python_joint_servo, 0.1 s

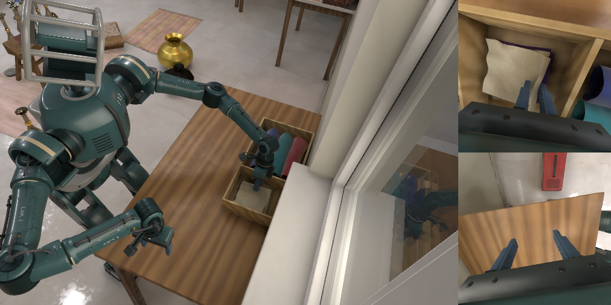R joints 97 57 -99 117 91 -85 -35, 402 -231 149, 0 0 -100, -100 -8 0, 72. L joints 75 27 -85 54 92 -76 24, 598 194 40, -1 -21 -98, 1 98 -21, 18. Torso joints 369. Base. Camera 717 -555 1102, -21 62 -76, 92 39 6
right.servo_j([1.684, 0.995, -1.728, 2.046, 1.596, -1.491, -0.608])
right.gripper.move(0.072)
left.servo_j([1.315, 0.473, -1.480, 0.935, 1.597, -1.330, 0.418])
left.gripper.move(0.018)
torso.move(0.369)
base.move(0.000, 0.000, 0.000)

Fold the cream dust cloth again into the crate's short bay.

left.servo_j([1.318, 0.478, -1.479, 0.944, 1.597, -1.333, 0.421])
